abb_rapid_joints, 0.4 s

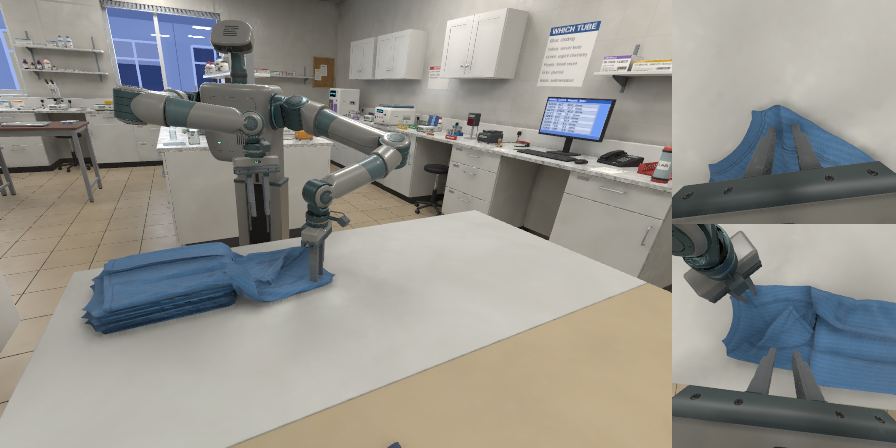R joints 94 -12 -96 93 -96 80 -109, 470 241 196, 14 10 -98, 57 -82 0, 30. L joints 62 67 -81 108 -106 77 123, 513 431 26, 0 0 -100, 99 -15 0, 30. Torso joints 748. Base. Camera 1359 625 555, -91 -15 -38, -18 98 4
T_ROB_R: MoveAbsJ [94.3,-11.9,-95.7,93.2,-95.8,79.8,-109.0], vmax, fine, tool0;
T_ROB_R: g_MoveTo 29.9;
T_ROB_L: MoveAbsJ [61.7,67.2,-81.4,107.7,-105.9,76.6,123.0], vmax, fine, tool0;
T_ROB_L: g_MoveTo 30.0;
Set_torso [747.7];
Set_base [0.0,0.0,0.0];

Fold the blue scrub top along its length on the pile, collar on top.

T_ROB_L: MoveAbsJ [61.5,67.0,-82.2,107.6,-106.7,75.7,123.4], vmax, fine, tool0;
Set_base [-0.1,0.1,0.0];
